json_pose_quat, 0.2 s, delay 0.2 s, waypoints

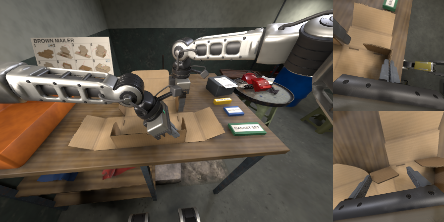R 519 -97 75, 2 0 -100, -100 -1 -2, 97. L 351 -58 66, 0 -55 -84, -100 -1 0, 3. Base. Head -5 42. Camera 123 -7 375, 74 -7 -67, -9 -100 0
{"right": {"position": [0.519, -0.097, 0.075], "rotation": [0.008, -0.711, 0.703, -0.008], "gripper": 0.097}, "left": {"position": [0.351, -0.058, 0.066], "rotation": [0.200, 0.681, -0.675, 0.202], "gripper": 0.003}, "base": [0.000, 0.000, 0.000], "head": [-0.088, 0.732]}

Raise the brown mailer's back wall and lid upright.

{"right": {"position": [0.474, -0.097, 0.093], "rotation": [0.001, -0.709, 0.705, -0.001], "gripper": 0.073}, "left": {"position": [0.352, -0.058, 0.059], "rotation": [0.199, 0.679, -0.676, 0.205], "gripper": 0.000}, "head": [-0.087, 0.731]}
